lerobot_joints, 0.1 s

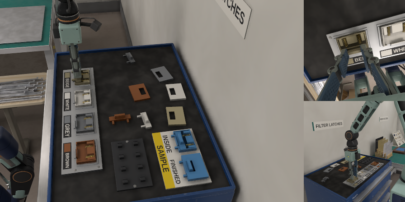R joints -28 15 -17 127 7 38 6, 388 81 53, 0 0 -100, 1 -100 0, 31. Torso joints 434. Camera 454 -837 716, 15 73 -67, 98 -18 2
{"j1.pos": -28.4, "j2.pos": 15.3, "j3.pos": -17.2, "j4.pos": 127.3, "j5.pos": 7.1, "j6.pos": 38.2, "j7.pos": 5.9, "grip.pos": 23, "t1.pos": 433.8}

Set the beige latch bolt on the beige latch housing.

{"j1.pos": -28.1, "j2.pos": 16.2, "j3.pos": -17.0, "j4.pos": 127.4, "j5.pos": 7.5, "j6.pos": 37.3, "j7.pos": 5.4, "grip.pos": 21, "t1.pos": 433.8}
